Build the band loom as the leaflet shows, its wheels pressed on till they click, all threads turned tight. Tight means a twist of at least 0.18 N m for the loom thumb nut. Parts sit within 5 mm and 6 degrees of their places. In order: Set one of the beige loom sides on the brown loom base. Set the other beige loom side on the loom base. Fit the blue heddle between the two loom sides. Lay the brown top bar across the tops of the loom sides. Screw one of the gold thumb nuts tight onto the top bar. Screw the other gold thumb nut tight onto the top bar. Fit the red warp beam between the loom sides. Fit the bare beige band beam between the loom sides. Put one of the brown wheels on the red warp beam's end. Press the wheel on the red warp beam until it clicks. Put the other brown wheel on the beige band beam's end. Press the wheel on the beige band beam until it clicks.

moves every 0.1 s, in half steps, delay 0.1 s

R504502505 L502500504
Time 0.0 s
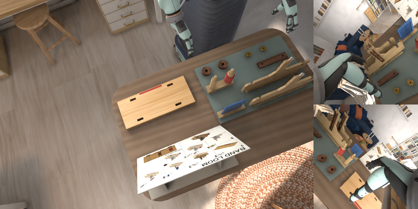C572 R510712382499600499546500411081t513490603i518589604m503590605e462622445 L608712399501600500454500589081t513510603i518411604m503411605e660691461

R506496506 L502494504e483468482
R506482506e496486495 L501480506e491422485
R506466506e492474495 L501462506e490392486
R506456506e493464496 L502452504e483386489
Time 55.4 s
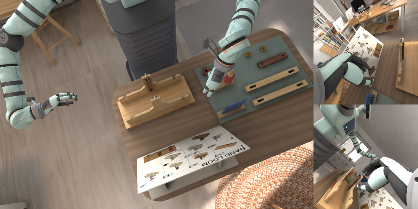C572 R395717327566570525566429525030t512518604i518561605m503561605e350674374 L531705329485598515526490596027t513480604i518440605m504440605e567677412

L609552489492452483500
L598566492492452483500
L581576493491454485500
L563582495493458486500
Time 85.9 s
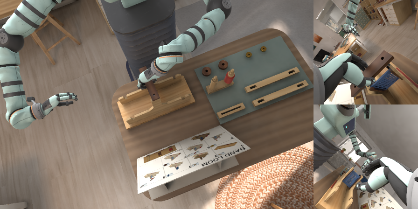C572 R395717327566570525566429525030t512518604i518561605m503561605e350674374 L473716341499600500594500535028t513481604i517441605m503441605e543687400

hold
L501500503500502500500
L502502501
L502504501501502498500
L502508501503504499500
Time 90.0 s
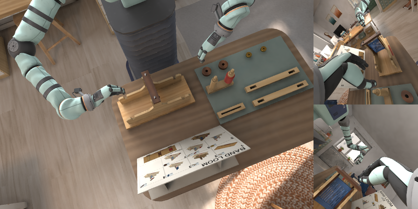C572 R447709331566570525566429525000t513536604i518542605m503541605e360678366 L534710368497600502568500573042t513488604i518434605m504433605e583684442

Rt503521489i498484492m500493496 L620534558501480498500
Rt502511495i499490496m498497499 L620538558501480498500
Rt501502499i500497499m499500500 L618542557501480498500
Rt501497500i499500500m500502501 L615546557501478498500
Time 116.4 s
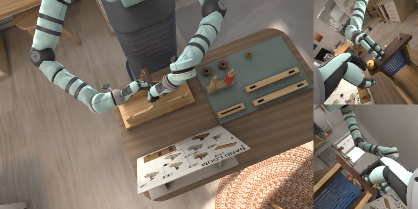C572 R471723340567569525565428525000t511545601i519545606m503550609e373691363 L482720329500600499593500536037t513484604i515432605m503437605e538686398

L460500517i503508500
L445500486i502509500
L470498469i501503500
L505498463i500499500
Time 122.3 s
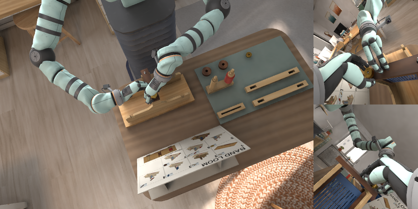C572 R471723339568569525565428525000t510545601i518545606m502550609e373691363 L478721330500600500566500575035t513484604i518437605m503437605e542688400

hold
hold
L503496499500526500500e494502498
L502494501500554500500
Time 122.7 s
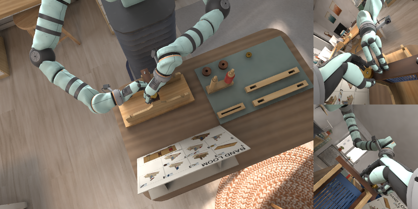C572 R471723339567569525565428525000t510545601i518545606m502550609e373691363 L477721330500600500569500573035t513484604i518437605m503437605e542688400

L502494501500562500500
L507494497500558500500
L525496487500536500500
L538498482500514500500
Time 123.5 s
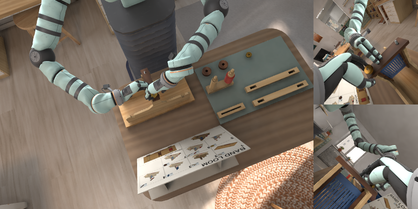C572 R471723340568569525565428525000t511545601i519546606m503550609e373691363 L480720332500600500594500535040t513484604i517431605m502433605e540686399

L464500515
L446500484i500502500m501507500
L465500470i501498500m501503500
L498500463i501496500m500501500
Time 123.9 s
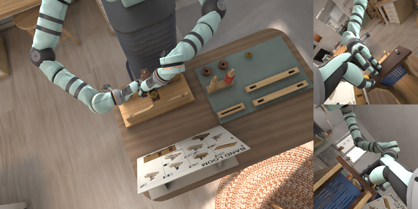C572 R471723339568569524564428525000t510545601i519546607m502550609e373691364 L473720333500600501594500535033t513484604i517441605m503437605e537687398

L509498456i501495500m500499500
L515498458t494497500
L541498481i500499500
L562500507t485494501
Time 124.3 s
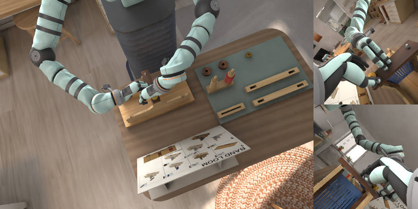C572 R471723339568569525565428525000t510545601i518545606m502550609e373691363 L476720326500600501594500535041t522490604i518436605m503437605e531683395

L535500530t492495500
L501500543t498499500
L489500547t501500500
L486500544t502501500i501509500
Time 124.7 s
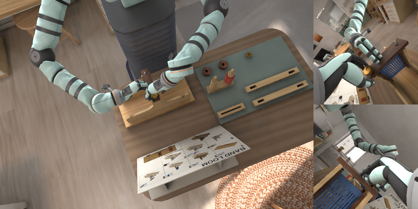C572 R471723340568569525565428525000t511545601i519546607m503550609e373691363 L480720332500600499594500535040t511484605i518431606m502432606e540686399

L464500515i500505500m502508499
L444500483i500501500m501507499
L463500469m500502500
L498500463i501497500
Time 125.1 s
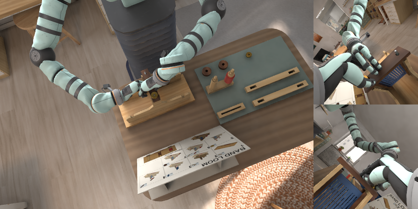C572 R471723340568569525564428525000t511545601i519546607m502550609e373691364 L473720333500600500594500535033t512485605i517440605m504438605e537687398

L510498459i501497500m500499500
L515498458i500498500m500499500
L542498479t491498500i500499500
L564498508t486496500
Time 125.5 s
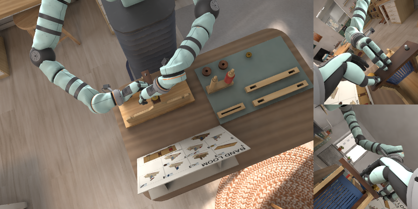C572 R471723339568569525565428525000t510545601i518546606m502550609e373691363 L476720326500600501594500535040t524489605i518436605m504437605e531683395

L535500530t490496499
L500500540t497499500
L489500547i500508500
L482500546t502501500i500509499
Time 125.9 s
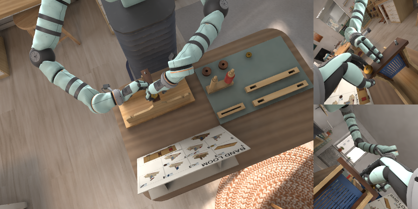C572 R471723340567569525565428525000t511545601i519546607m503550609e373691363 L481720332500600499594500535041t511485604i518431606m502432606e540686399

L463500517m502508499
L444500483t501500500i500501500m501506499
L463500469m500502499
L498498463i501497501m500499500
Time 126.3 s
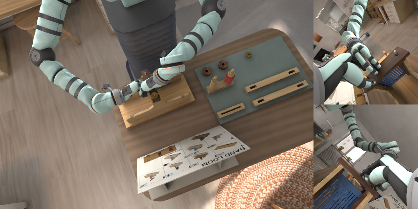C572 R471723340568569524564428525000t510545601i519546607m502550609e373691364 L473720333500600500594500535034t513485604i517440605m504438605e537687398

L508496458i501497500
L515498458
L541498481t491497500i500499500
L564500508t485496500
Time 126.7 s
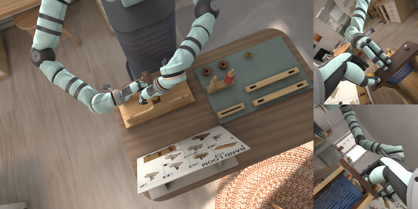C572 R471723339568569525565428525000t510545601i518546606m502550609e373691363 L476720326500600500594500535041t524489605i518436605m504436605e531683395

L537500528t491496499
L499500542t498499500i500502500
L488500549i500508500
L485500545i500509499m501504499
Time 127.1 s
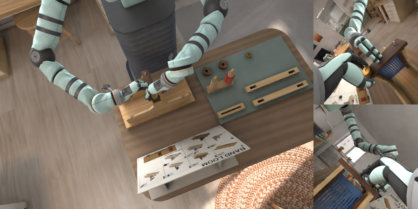C572 R471723340568569525565428525000t511545601i519546607m503550609e373691363 L481720332500600499594500535040t511485604i518433606m502430606e540686399

L463498514i500503500m501508499
L443498482m500504499
L461500468i501497500m500501500
L498500463i501497500
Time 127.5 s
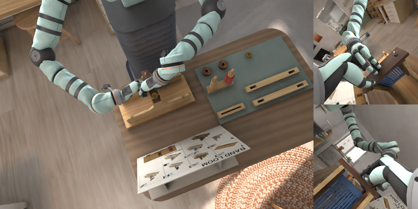C572 R471723340568569525564428525000t511545601i519546607m502550609e373691364 L473720333500600500594500535034t512485605i517440606m504437605e537687398

L510498459i501496499m500499500
L515498458i500498500
L541498481
L564498508t486498499i499500500
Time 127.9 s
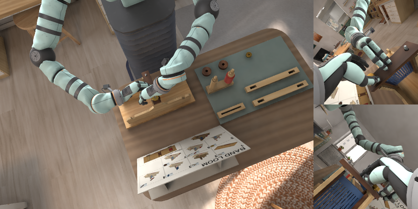C572 R471723339568569525565428525000t510545601i518546606m502550609e373691363 L475720326500600501594500535038t525487605i518436605m504436605e531683395

L537500528t489497499
L499500542t497499499i500502500
L489500547t501500500i500508500
L486500544m501506499
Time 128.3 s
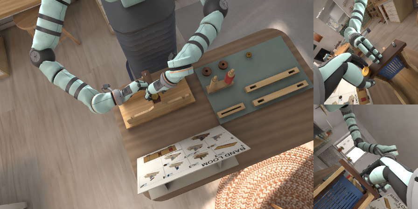C572 R471723340568569525565428525000t511545601i519546607m503550609e373691363 L481720332500600499594500535040t511484604i518434605m503430606e539687399

L463500514i500502500m501508499
L443500482m500503500
L461500468i501497500m500500501
L498498463i501497500m500499500
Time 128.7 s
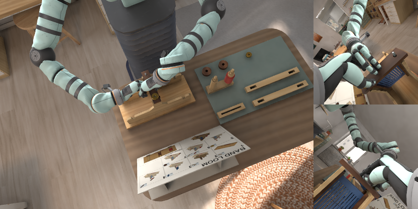C572 R471723340568569525564428525000t511545601i519546607m502550609e373691364 L473721333500600500594500535034t513485604i517439605m504437605e537687398

L511496457i501497500
L516498460i500499500
L540498483t492499500
L561498508t487498500
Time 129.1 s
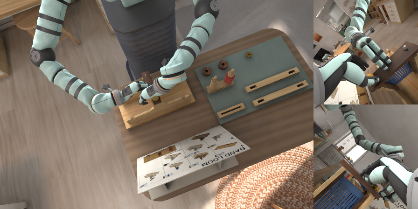C572 R471723339568569525565428525000t510545601i518546606m502550609e373691363 L475720326500600500594500535037t525486604i518436605m504437605e531683395

L538500529t488498500i500501500
L502500542t497499500
L488500549t500500501i500507500
L485500545t502500500i500505500m501506499
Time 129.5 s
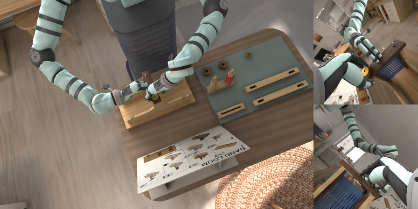C572 R471723339568569525565428525000t511545601i519546607m503550609e373691363 L481720332500600500594500535040t511485604i518435605m503431606e539687399

L463500514i500501500m501507499
L441500481m500502500
L461500468
L498498463i501497500m500499500
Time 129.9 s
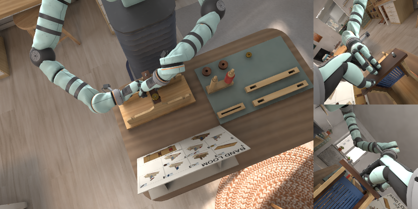C572 R471723340568569525564428525000t511545600i519546607m502550609e373691364 L473721333500600500594500535034t512485604i517439605m504437605e537688398

L510496459
L512498463i500499500
L519498496t493499500
L525498528t490498500
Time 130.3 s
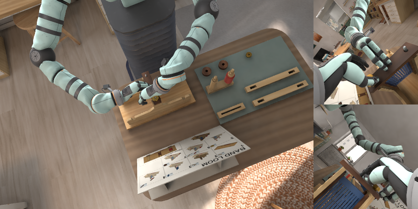C572 R471723339568569525565428525000t510545601i518546606m502550609e373691363 L475720326500600500594500535038t524486604i518436605m504436605e531684395

L520500527t489499500
hold
Lt499500500
hold
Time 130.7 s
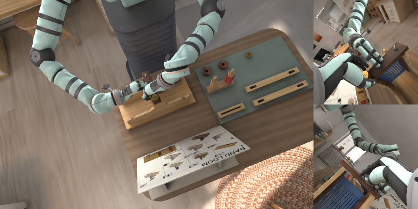C572 R471723339567569525565428525000t511545601i518546606m502550609e373691363 L478721330500600500594500535036t511485604i518436605m504436605e537686398

L505498496
L530496476
L550494463
L528494490i500501500
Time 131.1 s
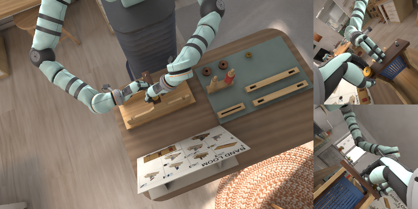C572 R471723339568569525565428525000t511545601i518546606m502550609e373691363 L482720327500600500594500535038t512485605i518433606m504436605e536685397

L498498525
L490500546i500509499
L487498546i501511499
L465500518i500511499
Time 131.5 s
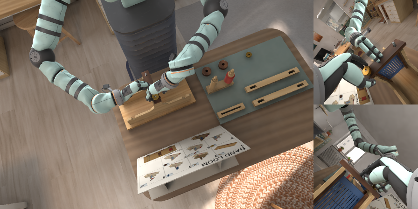C572 R471723340567569525565428525000t511545600i519546607m503551610e373691363 L481720331500600500593500535041t512485605i518434605m502429606e540686399

L443500485i500503500m501509499
L467498467i500498501m500504500
L503498462m500501500
L515500458i500497500m500499500
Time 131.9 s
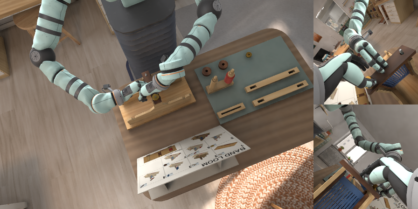C572 R471723339567569525565428525000t510545600i519546607m502550609e373691363 L474720328500600500594500535036t518486605i518439605m504438605e533685396

L518500457t491498500
L544498480t486497500
L564500508t481496500
L538500529t489496499
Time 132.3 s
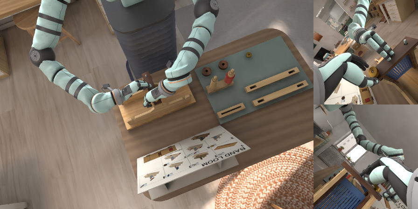C572 R470723340567569525565428525000t511545601i519546607m502550609e373691363 L481720323500600500594500535037t516486605i518437605m504436605e531682394

L502500542t498499500
L489500547t502500500i501507500
L484500547i501510500
L459502523i501511499
